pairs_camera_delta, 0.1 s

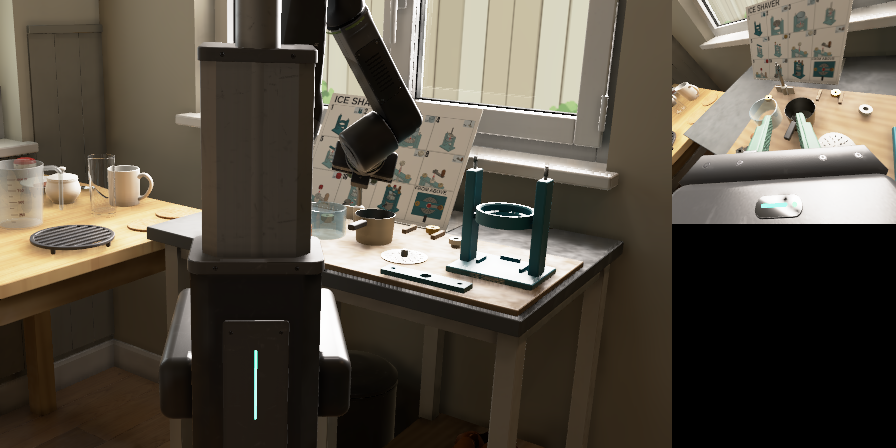R 52 -95 1564, 1 17 99, 97 23 -5, 34. Base. Camera 505, 3 -96 -27

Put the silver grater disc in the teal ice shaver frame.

position x=+35 y=+43 z=+2 rotation rx=-5.1 ry=+9.6 rz=-1.4 | base forward=+0 left=+0 turn_left=+0.0
